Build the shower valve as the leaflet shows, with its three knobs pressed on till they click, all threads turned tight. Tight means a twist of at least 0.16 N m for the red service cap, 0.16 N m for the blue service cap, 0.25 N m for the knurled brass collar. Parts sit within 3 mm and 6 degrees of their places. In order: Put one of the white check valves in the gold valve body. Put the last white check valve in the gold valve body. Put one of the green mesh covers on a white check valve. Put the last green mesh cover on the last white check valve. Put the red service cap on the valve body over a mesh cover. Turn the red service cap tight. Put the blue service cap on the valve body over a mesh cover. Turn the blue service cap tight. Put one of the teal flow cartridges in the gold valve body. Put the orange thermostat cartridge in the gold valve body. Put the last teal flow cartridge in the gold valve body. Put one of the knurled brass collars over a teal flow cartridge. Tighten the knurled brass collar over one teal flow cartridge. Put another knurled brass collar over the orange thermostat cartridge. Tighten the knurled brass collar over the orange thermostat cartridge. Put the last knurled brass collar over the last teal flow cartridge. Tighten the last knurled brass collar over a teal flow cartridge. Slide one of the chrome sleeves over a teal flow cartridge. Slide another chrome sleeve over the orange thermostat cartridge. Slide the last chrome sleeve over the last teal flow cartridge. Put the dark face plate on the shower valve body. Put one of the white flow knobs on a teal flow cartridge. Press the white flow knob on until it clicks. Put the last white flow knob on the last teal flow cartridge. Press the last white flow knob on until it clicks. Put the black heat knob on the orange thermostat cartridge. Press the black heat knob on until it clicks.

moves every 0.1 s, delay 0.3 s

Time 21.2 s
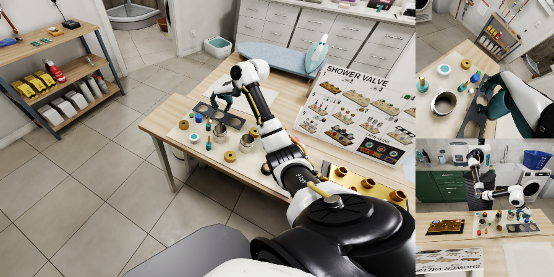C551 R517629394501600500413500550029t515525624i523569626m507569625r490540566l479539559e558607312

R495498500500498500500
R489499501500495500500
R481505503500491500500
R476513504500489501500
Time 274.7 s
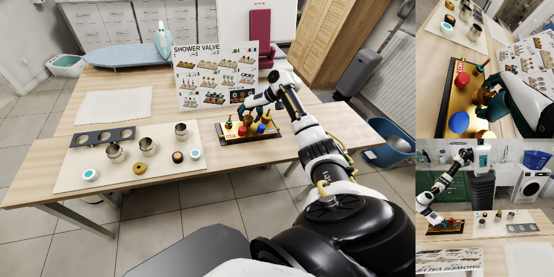C551 R549644394500600500401500517043t515518625i524577625m506576626r490540566l479539559e573598313

Rt502528492i499485497m500485495r500500497l500500497
R500498499500507500500t503534488i498483496m499481493
R500498499500524499500r500500497l501500497
R500498499500540499500t503534489i498482496m499480494r500500497l501501498
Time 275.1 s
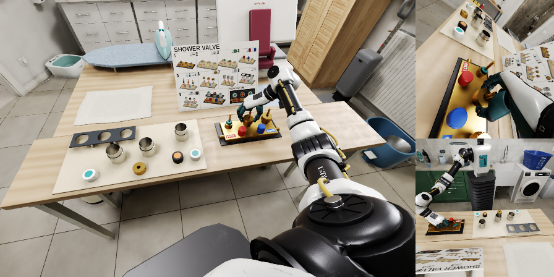C551 R549644393500600500401500513039t515521624i524574625m506575626r490540565l479539558e572597314

R500497499501547500500l501501498
R500497499501547501500t503532489m501481494r500500497l500500498
R500498499501546500500t502527492i498485497m501484495l500500498
R500498499501546500500t501522494i498488498m500487496r500500497l500500498
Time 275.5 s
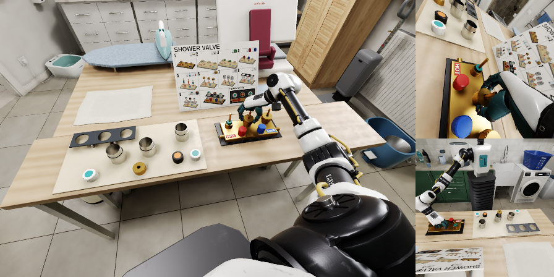C551 R549644393501600499415501552038t516522624i524574625m505574625r491540561l479540555e583600305

R499498499501547500500t501518496i498490498m500489497l500501498
R500498499500550500500t500515497i499492499m500490498r499501498
R500498499500554500500t500513498i499493499m500491498l500501499
R500498499500558499500t500513497l500501499
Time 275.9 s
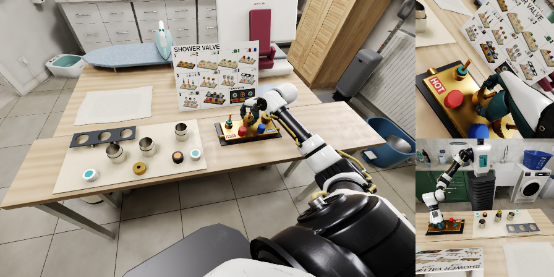C551 R549644393500600500460500592039t516521624i524574625m506575626r491540558l479540552e586605296

R501498499500558499500t501517496i498491498m500489497r500501499
R501498499500558499500t501519495
R501498499500558499500t501523494i498488498m500487496r500502499
R501498499500558499500t501528492i498487497m499486495
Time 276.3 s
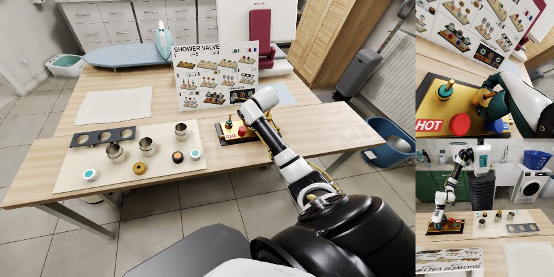C551 R549644393499600500531501595039t516520624i524574625m506575626r490541557l478541551e567618296

R501498498500557499500t502530491i498486497m499485495
R501498498500557499500
R501498498500555499500t502529491i498487497
R501497498500552499500t501528492m500486496
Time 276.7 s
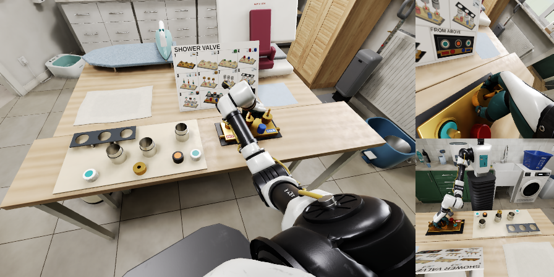C551 R550644394499600500589501546038t516520624i524573625m506573625r490542556l478541551e544617305

R501497498500548499500t501525493i498488497m500487496
R501497498500538499500t500515497i499494499m500493498
R501498497500521500500t501502500i500499500m500499500
R501498497500500500500t501498500i500502500m500502500
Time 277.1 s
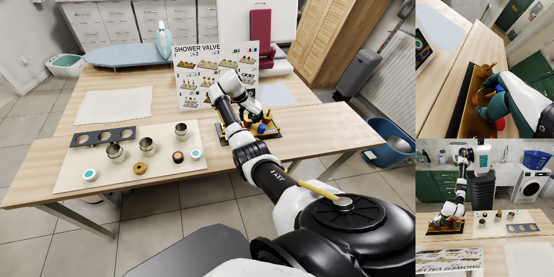C551 R550644393500600500598500478038t515520624i524573625m506573625r490543556l478541551e532603318

R500498498500478500500t501497500i500504500m500504500
R500498498500463500500t500494500i500508500m500508500r500499502l500499501
R500499498500452500500i500506500m500505500r500499504l500499503
R500499499500445500500t499497500r500499503l500499503
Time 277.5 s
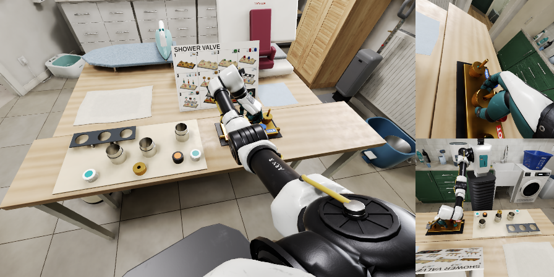C551 R550644393500600500596500471044t516516625i524575625m506575626r490543556l478541551e531600320

R500499499500439500500t499500500r500499506l501499505
R500498499500438500500l500499503
R500498499500438500500r500499505l500500503
R499498499500438500500r500500502l500500502
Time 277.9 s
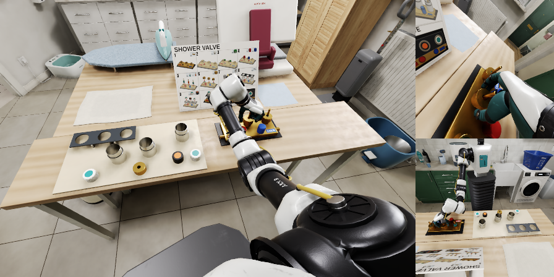C551 R550644393500600500592500539054t515512625i524581625m506580626r490541560l478540555e542616307

R499498499500438501500r500500502
R499498499500437501500
R499497499500440501500l501500501
R499497499500444501500
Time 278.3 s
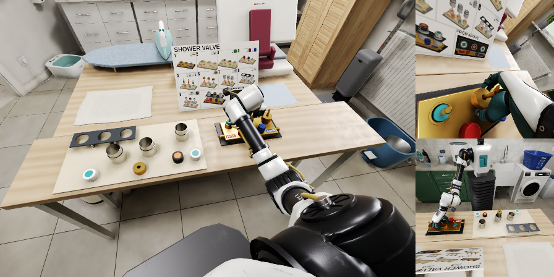C551 R550644394501600500534500594053t515513625i524581625m506580626r490540565l478540558e565618296

R499497499500449501500
R500498500500452501500l500500501
R501498500499453501500
R501498500499454501500t500512500i500488500m500488500
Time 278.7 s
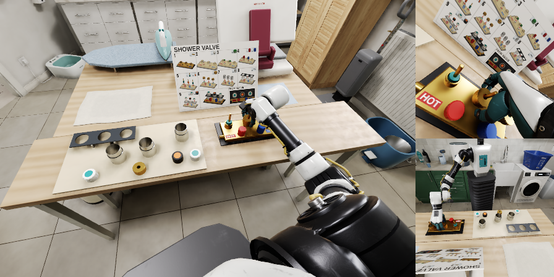C551 R549644393502600500460501592053t515513625i524581625m506580626r490540566l479540559e585606296

R501497500499453501500
R499497500500454501500t500508500i500492500m500493500
R499498498500467501500t500504499i499498499m500498498r500500499l500500499
Rt501519495i498492498m500493496r500500497l500500498
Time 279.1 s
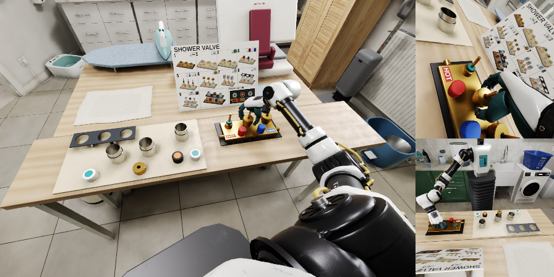C551 R549644394501600500414501552041t515520625i525575626m506575627r490540566l479540560e583600304

Rt503532489i498486496m500487494l501500497
Rt503532489m500486495r500500497
Rt503534488i498481495m500481494r500500497l501501498
R499497498500508499500r500500497l500500498
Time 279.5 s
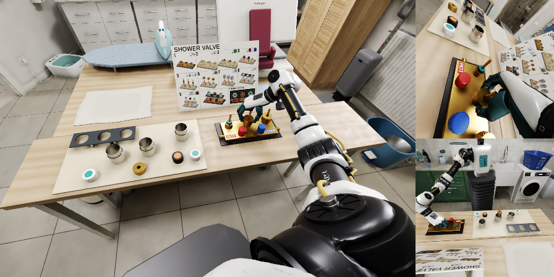C551 R549644393500600500403500525039t515521624i524575625m506574625r490540564l479540558e576598310

R500497499500524499500r500500497l500500498
R500497498500539499500r500500497l500500498
R500497498501545500500
R500497498501546500500r500501497l500501498
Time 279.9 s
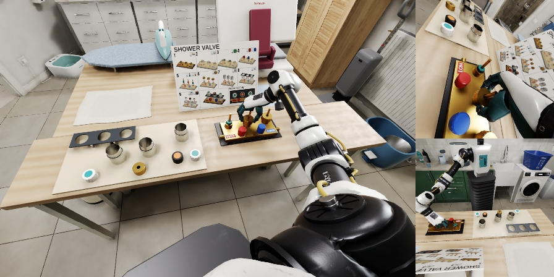C551 R549644393501600500407501536038t515521624i525574625m506574625r490540560l479540555e579599308

R500497499501546501500
R499497499501547500500
R499497499500549500500r499501499l500501498
R500497499500550500500
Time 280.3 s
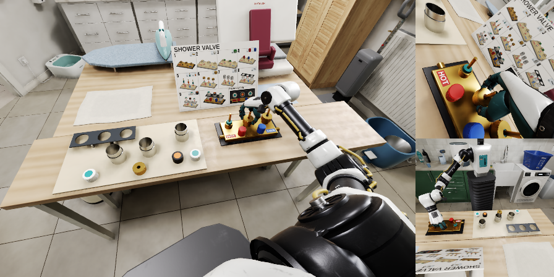C551 R549644393500600500443500582038t514522624i525574625m506574625r490541557l478541553e587603298

R500497499500551500500
R500497499500551499500r500502499
R500497499500543499500
R500497499501531499500
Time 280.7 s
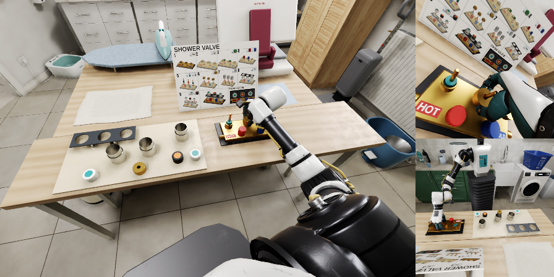C551 R549644393499600500506500600038t515522624i525574625m506574625r490542556l478542551e575614295

R501497499501522499500
R501497499500518499500
R501497499500518499500
R501497499500518500500
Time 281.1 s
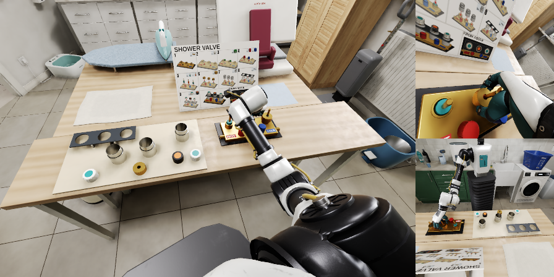C551 R549644393500600500550500586038t515521624i525574625m506574625r490543556l478542551e560619297

R501497499500518500500
R501497499500518500500
R501497498500515499500t506535488
R501497498500511499500
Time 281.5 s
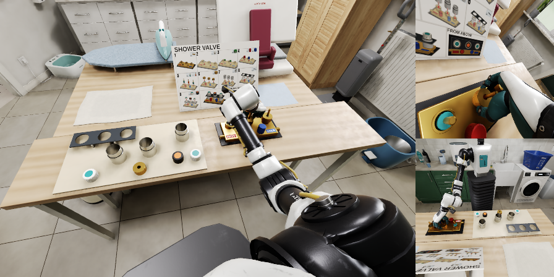C551 R549644393500600500569500572038t513521624i525573625m506574625r490543556l478542551e553619300

R501497498500508499500
R501497498500507500500
R501497498500507500500t509535488i497483496
R501497498500507500500
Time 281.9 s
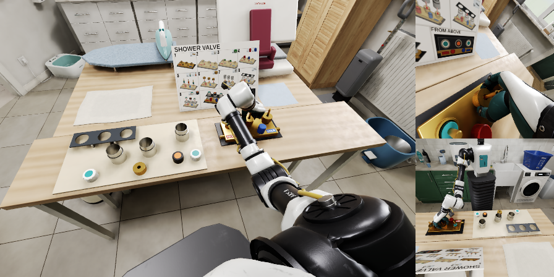C551 R549644393500600500580500561038t512521624i525573625m507574625r490543556l478542551e548618302

R501497498500506500500
R501497498500506500500
R501497498500507500500t511535488
R501497498500507499500
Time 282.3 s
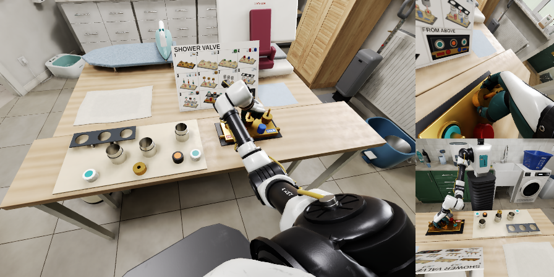C551 R549644393500600500584500554038t512521624i525573625m507574625r490543556l478542551e546618303

R500498498500499500500
hold
Rt512536487i496482495
R500498499
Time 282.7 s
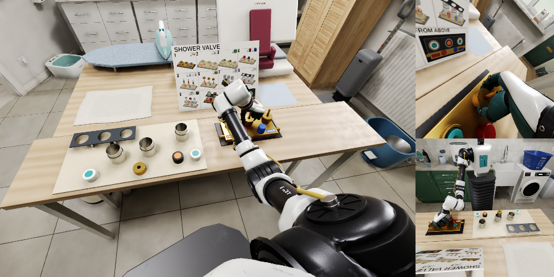C551 R549644393500600500587499550038t512521624i525573625m507574625r490543556l478542551e544617304

hold
Rt509529491i497485496m499485495
Rt504512498i499494499m500494499
Rt500499500i500501500m500501500
Rt500497500i500503500m500503500
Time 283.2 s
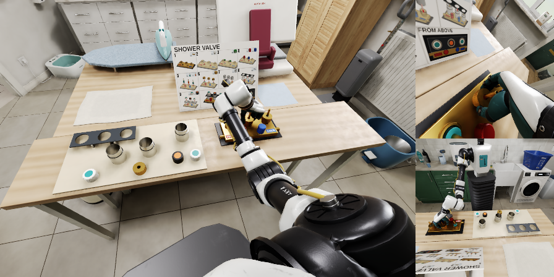C551 R549644394500600500585500552038t513520624i525573625m507574625r490543556l478542551e545618304

R499498498500499500500t501496500i500505500m500505500
R499498499500481500500t502490500i500510500m500510500r500499502l500499501
R500498499500459500500t502492500i499506500m500506500r500498506l501498505
R501498499500445500500t501496500i499503500m500502500r500498504l500498504
R500497498500440500500t501501500r500498507l501499506
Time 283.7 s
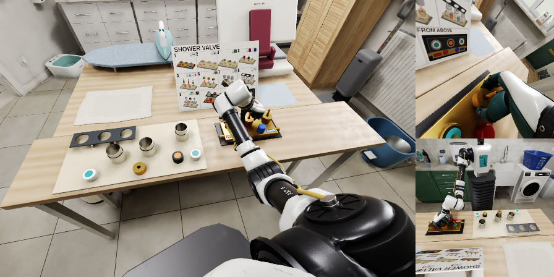C551 R549644394500600500584500554046t513516624i525577625m507578626r490543556l478542551e547618303

R499497498500440500500
R499498499500439500500r500499505l501500504
R499498499500443501500r500500502l500500502
R499497499500449501500
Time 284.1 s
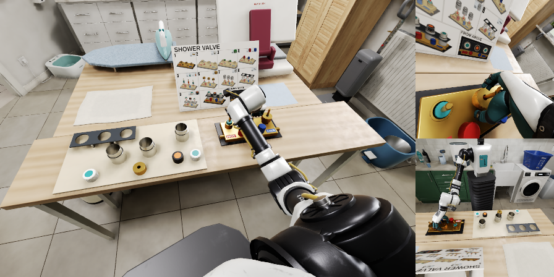C551 R549644394501600499530500595056t515511624i524582625m507582626r490540563l478539556e569617296

R499493499501459502500
R499487499501477501500
R498477498501491501500
R494465495
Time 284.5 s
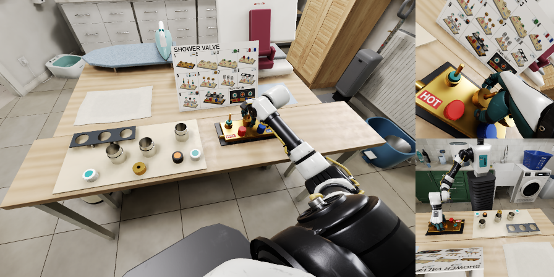C551 R549644393501600499459501591056t515512624i524582625m507582626r490540566l478539559e585605297

R488458490500497500500t500499500m499501500
R476459482500495500500
R466468474499492500500
R458481468499491500500
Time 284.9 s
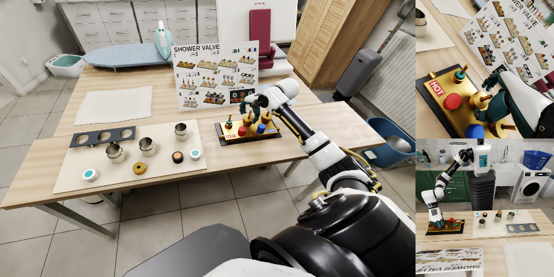C551 R548635393500600501446500584056t515512624i524582625m507582626r490540566l478539559e591598299

R456491467500490500500
R457497468500491501500
R463498473500492501500
R473498479499494500500
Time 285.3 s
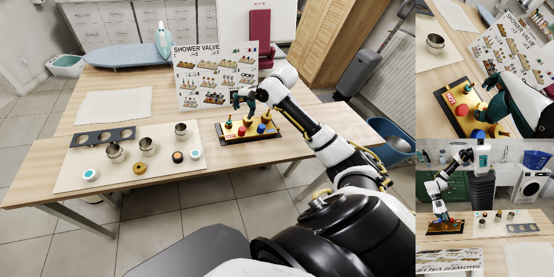C551 R535624383501600500438500578057t515511624i524582625m506583626r490540566l478539559e590599298

R483498487500496500500
R492498494500498500500
hold
hold
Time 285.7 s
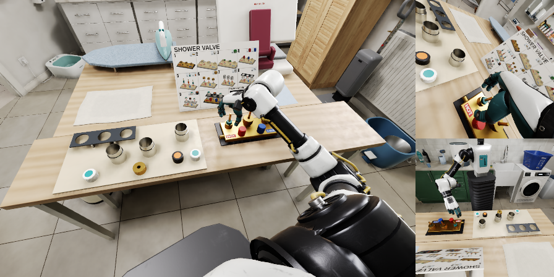C551 R523624373500600500430500572057t515511624i524582625m506583626r490540566l478539559e583607297

hold
hold
B500500503
B500500513
B500500528
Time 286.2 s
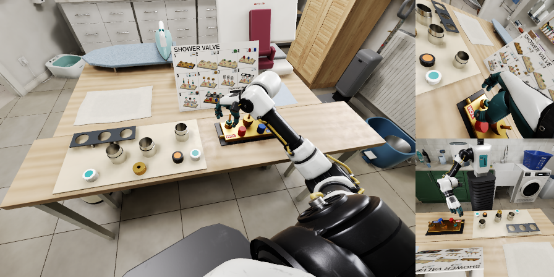C551 R521624373500600500430500571057t515511624i524582625m506583626r490540566l478539559e582608297

B500500544
B500500558
B500500568
B500500573
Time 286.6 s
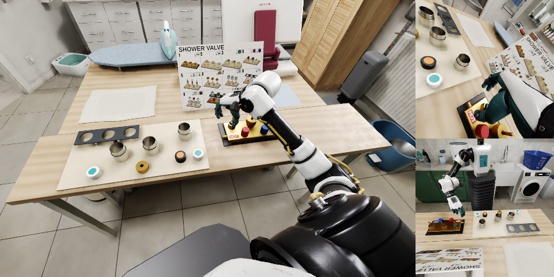C551 R521624373500600500430500571057t515511624i524582625m506583626r490540566l478539559e581608299

B500500574
B500500574
B500500567
B500500557
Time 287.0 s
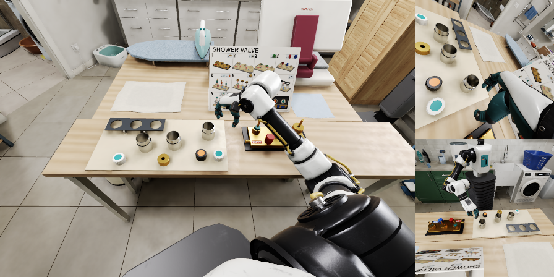C551 R521624373500600500430500571057t515511624i524582625m506583626r490540566l478539559e580608299

B500500544
B500500529
B500500512
hold
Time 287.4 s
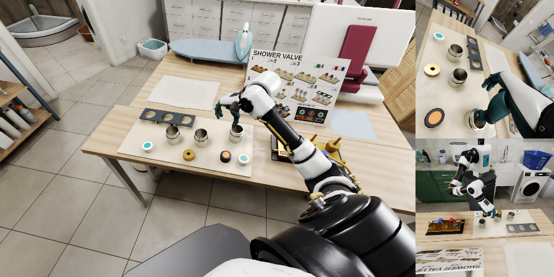C551 R521624373500600500430500571057t515511624i524582625m506583626r490540566l478539559e581608298

hold
hold
hold
hold
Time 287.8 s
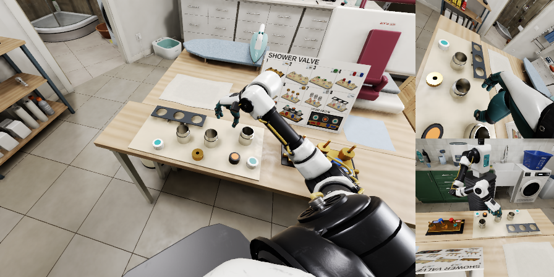C551 R521624373500600500430500571057t515511624i524582625m506583626r490540566l478539559e582608297

R494500495500498500500
R487501491500496500500
R477504483500491500500
R468507477500487500500
R461510471500484500500
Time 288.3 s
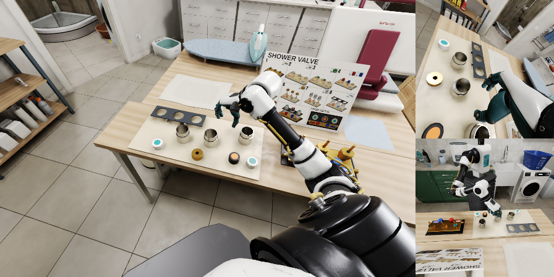C551 R520625372500600500429500570057t515511624i524582625m506583626r490540566l478539559e580609297

R457513469500482500500
R457516469500482500500
R460521471500483500500
R468529476500487500500
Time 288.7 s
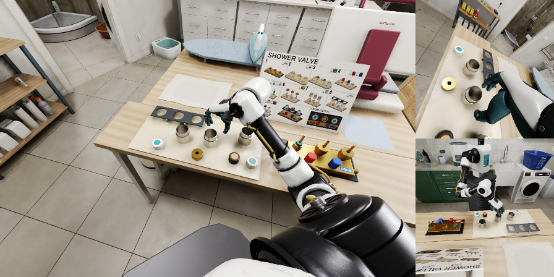C551 R508628363500600500418500557057t515511624i524582625m506583626r490540566l478539559e565621293

R477533482500491499500
R488530490500495499500
R495520496
R500511499
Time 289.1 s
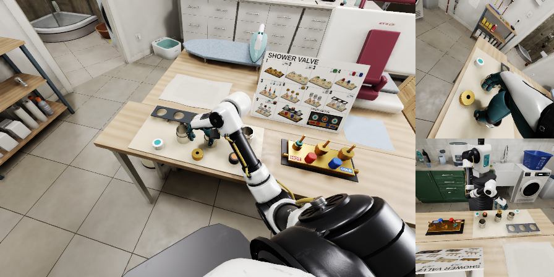C551 R495638353500600500408500539057t515511624i524582625m506583626r490540566l478539559e547629283

R500503499
hold
hold
hold
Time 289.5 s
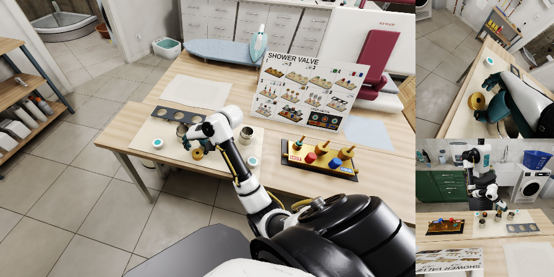C551 R493645352501600500407500536057t515511624i524582625m506583626r490540566l478539559e545631280

R500505498
R502511498
R502516497
R501514498
hold
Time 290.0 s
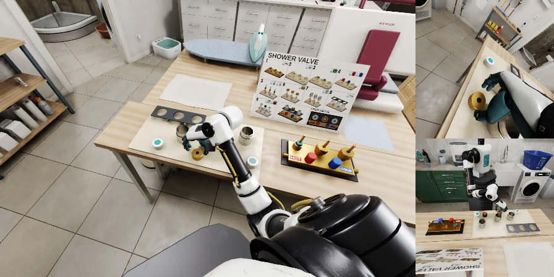C551 R493647351500600500407500536057t515511624i524582625m506583626r490540566l478539559e545631279

R499502499
hold
Rt500506500i500494500m500494500
Rt500512500i500488500m500488500
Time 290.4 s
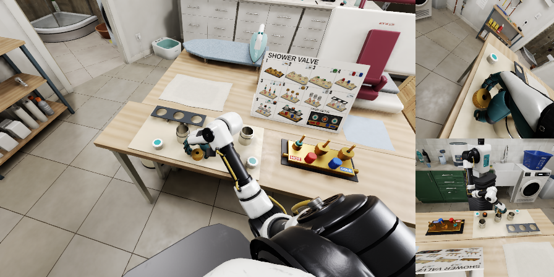C551 R493652351500600500407500536057t515511624i524582625m506583626r490540566l478539559e546632277

Rt500512500i500488500m500487500
Rt500501500i500499500m500499499
Rt501509498i499498499m500498498r500500499
Rt502523494i498492498m500492496r500500497l501500498
Rt503534489i498484496m500485495
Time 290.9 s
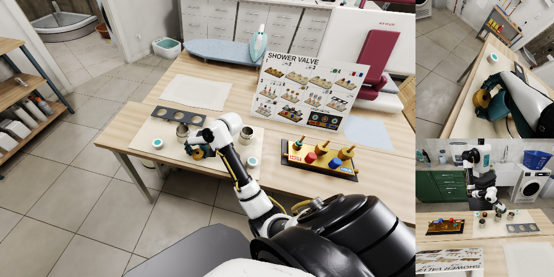C551 R493652351500600500407500536041t515518625i524573626m506573626r490540566l478539559e546632277

Rt502531490i498483496m500484495r500500497l501500497
Rt502532489i498480495m500481494r500500497
Rl500500498
Rr500500497l500500498
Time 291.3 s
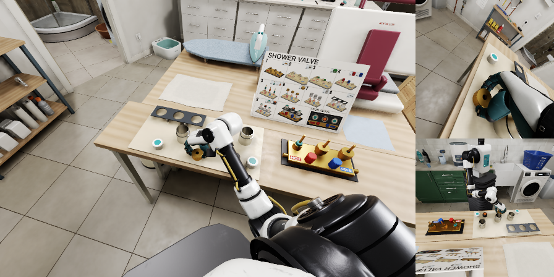C551 R493652351500600500407500536038t516521624i524575625m506574625r490540563l479539557e546632277

Rt502533489m500483494l500500498
hold
Ri498482496r500501498l500501498
R499494500
R499486500
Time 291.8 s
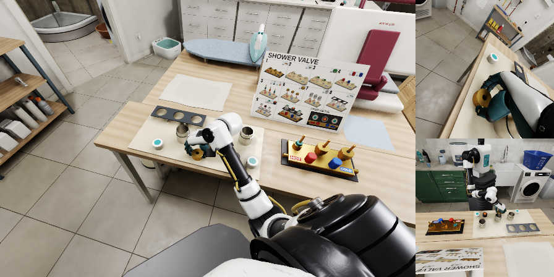C551 R493652351500600500407500536038t516520624i524573625m506573625r490540559l479540554e546632277

R499472500m499483495r499501498l500501498
R499458499
R504447502500499501500
R512443507500497500500r500502499
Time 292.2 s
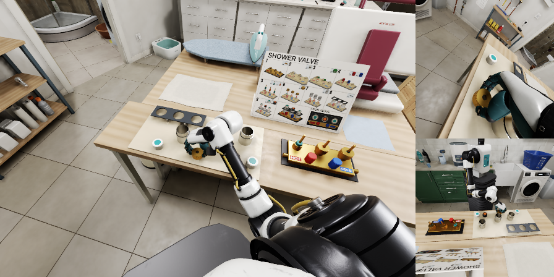C551 R493647351500600500407500536038t515520624i524573625m506573625r490541557l478541552e546631279

R524451515500494500500
R535464523500490500500
R543478528500488500500
R546488529500487500500
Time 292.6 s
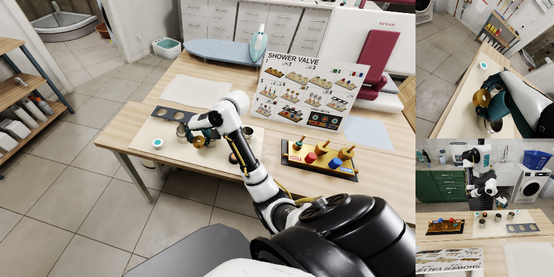C551 R497628354500600501405500532038t515521624i524573625m505573625r490543556l478541551e554624292

R541495526500489500500
R530497519500491501500
R517498511
R508498505500498500500
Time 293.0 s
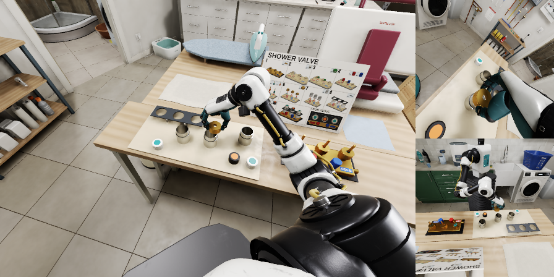C551 R514623365500600500401500517038t515521624i524573625m505573625r490543556l478541551e577607303

hold
hold
hold
B500500497
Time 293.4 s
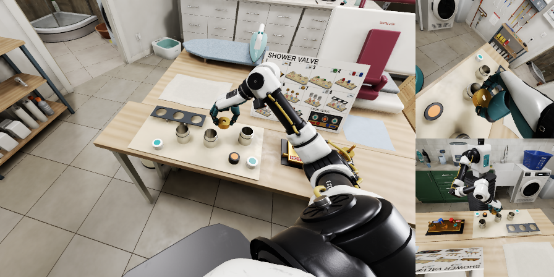C551 R519623368500600500401500512038t515521624i524573625m505573625r490543556l478541551e580603304

B500500485
B500500468
B500500451
B500500438
B500500431
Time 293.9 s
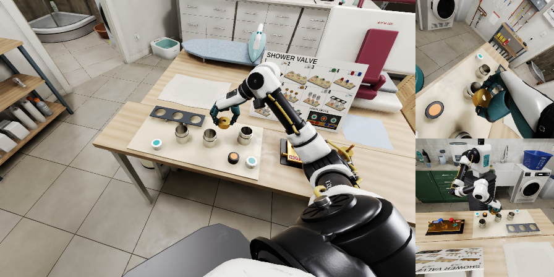C551 R519623368500600500401500512038t515521624i524573625m505573625r490543556l478541551e582603303

B500500430
B500500433
B500500443
B500500458
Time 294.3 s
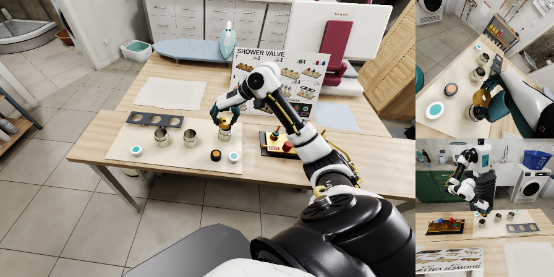C551 R519623368500600500401500512038t515521624i524573625m505573625r490543556l478541551e582603302

B500500476
hold
hold
hold
